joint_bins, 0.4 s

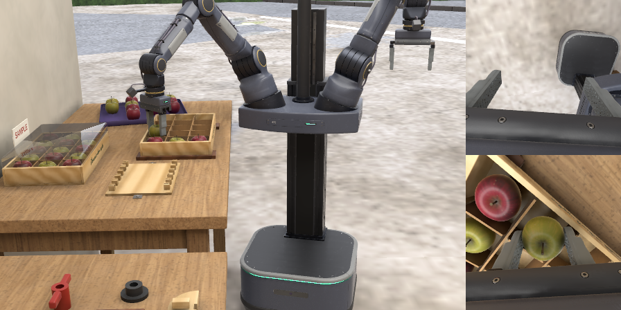R joints 11 39 -17 78 -10 57 12, 520 -409 63, 0 0 -100, -50 -87 0, 53. L joints -17 -20 -31 110 -30 84 -11, 253 400 251, 0 0 -100, 0 -100 0, 110. Torso joints 522. Base. Camera 2260 348 578, -91 -26 -31, -27 96 -3

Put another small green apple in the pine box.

129 131 128 129 128 123 128 109 128 128 128 128 128 128 128 255 128 128 128 128
